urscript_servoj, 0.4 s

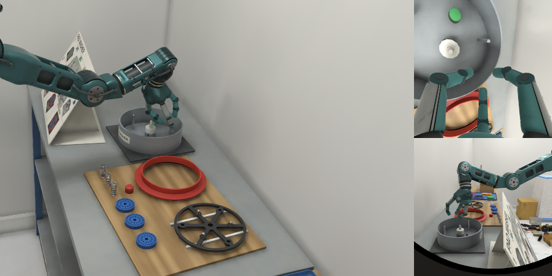R joints -14 56 55 23 -112 52, 671 166 116, 43 -3 -90, 74 -56 37, 44, tips 0 -30 153, 26 15 152, -27 15 152. Torso joints 642. Base. Camera 75 -1301 945, 40 78 -49, 91 -39 13
servoj([-0.2391, 0.9703, 0.9538, 0.4056, -1.9564, 0.9096])
rq_move(179)
set_thumb([0.000, -0.030, 0.153])
set_index([0.026, 0.015, 0.152])
set_middle([-0.027, 0.015, 0.152])
set_torso([0.642])
set_base([0.000, 0.000, 0.0000])

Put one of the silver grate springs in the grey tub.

servoj([-0.1615, 0.8362, 1.2600, 0.6233, -1.8624, 1.4438])
set_index([0.026, 0.014, 0.152])
